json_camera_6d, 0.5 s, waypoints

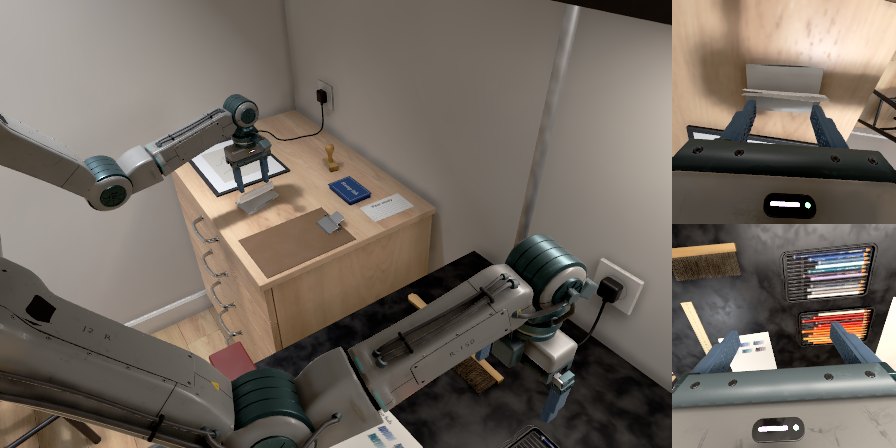R 252 222 696, 5 80 60, 53 49 -69, 110. L -226 -113 1339, 5 80 60, -79 40 -47, 66. Camera 769, -5 -80 -60
{"right": {"position": [0.252, 0.222, 0.696], "rotation": [0.846, -0.355, 0.399, 0.531, 0.488, -0.692], "gripper": 0.110}, "left": {"position": [-0.226, -0.113, 1.339], "rotation": [0.613, 0.451, -0.648, -0.788, 0.399, -0.468], "gripper": 0.066}}

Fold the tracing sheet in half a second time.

{"right": {"position": [0.252, 0.222, 0.695], "rotation": [0.846, -0.356, 0.398, 0.531, 0.488, -0.693], "gripper": 0.110}, "left": {"position": [-0.207, -0.068, 1.347], "rotation": [0.621, 0.442, -0.648, -0.782, 0.407, -0.472], "gripper": 0.063}}
